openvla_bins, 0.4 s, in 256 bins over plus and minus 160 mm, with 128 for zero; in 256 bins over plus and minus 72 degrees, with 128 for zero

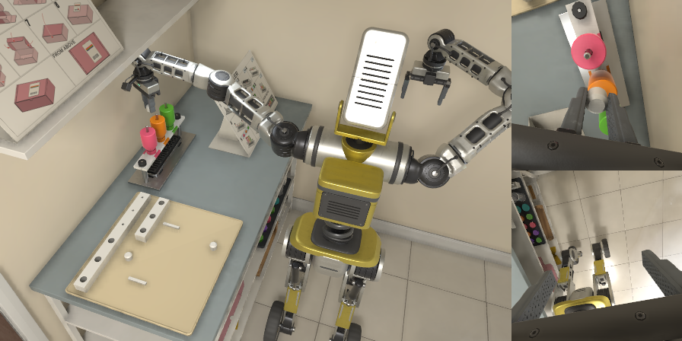R 562 -247 1463, -2 71 70, 95 22 -20, 110. L -394 -236 1601, -2 71 70, -67 -53 52, 25. Base. Camera 1250, 2 -72 -70

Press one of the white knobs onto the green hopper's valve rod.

128 128 128 128 128 128 255 128 128 128 128 128 128 0 194 128 128
